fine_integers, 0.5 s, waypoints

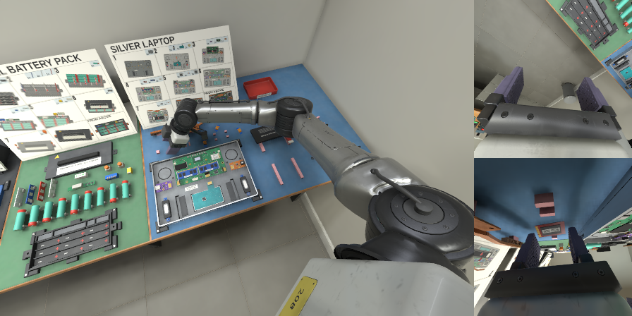R 638 -150 28, 29 51 -81, -90 44 -5, 51. L 511 403 334, 0 0 -100, 0 -100 0, 94. Base. Head -48 62. Camera 203 -48 612, 31 -35 -88, -74 -67 0
63797,-15000,2815,-13686,21567,3910,5091,51112,40299,33395,31408,7,5,9400,0,0,0,-8376,10812

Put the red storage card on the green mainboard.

63626,-15267,3905,-13687,21562,3906,3669,51127,40315,33380,31405,10,3,9400,4,7,0,-8365,10810
